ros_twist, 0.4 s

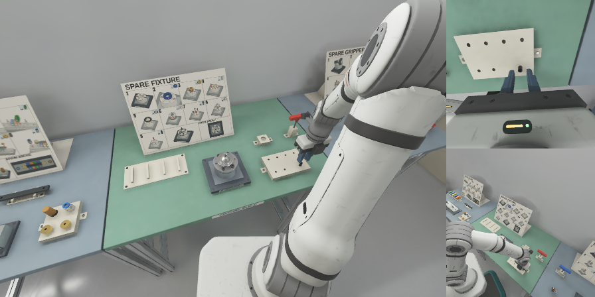R 443 -169 913, -1 0 -100, 29 -96 0, 25. Camera 1 150 1489, 65 0 -76, 0 -100 0

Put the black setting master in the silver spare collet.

twist: {linear: {x: 0.000, y: 0.002, z: -0.062}, angular: {x: 0.00, y: 0.00, z: 0.00}}
gripper: {position: 0.025}
